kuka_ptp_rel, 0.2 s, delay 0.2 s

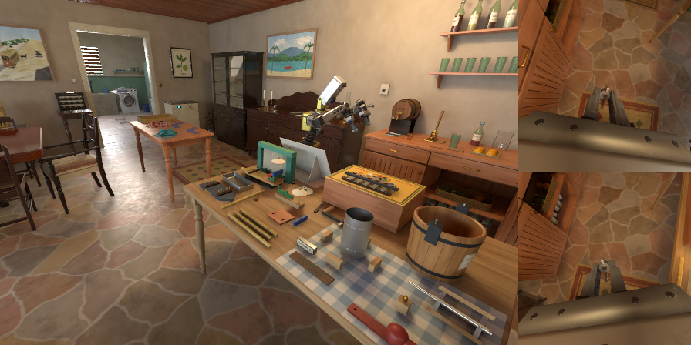R joints 101 58 -70 128 -95 92 58, 418 -183 321, 54 11 -84, 21 -98 0, 17. L joints 98 57 -67 127 -96 94 57, 419 184 321, 53 -11 -84, -21 -98 0, 17. Torso joints 382. Base. Camera 976 -2142 729, -56 73 -39, 78 62 2

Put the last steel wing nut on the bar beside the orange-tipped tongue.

R: PTP_REL {A1 0.05, A2 -0.02, A3 0.02, A4 0.06, A5 0.03, A6 0.05, A7 0.08}
R: GRIP(0.0)
L: PTP_REL {A1 0.02, A2 0.07, A3 0.04, A4 0.08, A5 0.04, A6 0.00, A7 0.02}
L: GRIP(0.0)
SET_base({forward 62.7, left -2.4, turn_left -4.19})
